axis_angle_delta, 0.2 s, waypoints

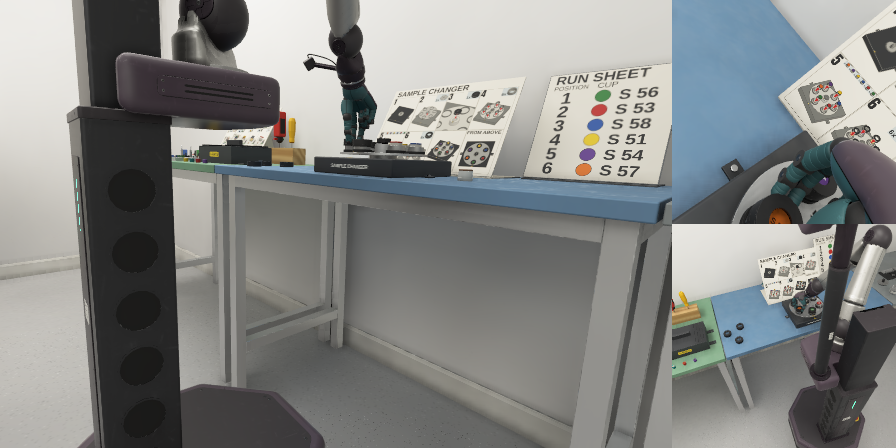R 447 68 908, 0 0 -100, 87 49 0, 38, tips 15 21 124, 24 73 125, 7 74 125, -10 43 56, -22 42 51. Base. Camera -217 -698 861, 62 77 -17, 78 -62 3

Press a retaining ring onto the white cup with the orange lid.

position: 0.0 0.0 -0.7; gripper: 2.3; thumb: 0.2 2.5 -0.7; index: -0.2 -1.2 -0.3; middle: 0.0 -1.3 -0.4; ring: 0.0 0.0 0.0; little: 0.1 -0.1 0.1
base: 0.0 0.0 0.0
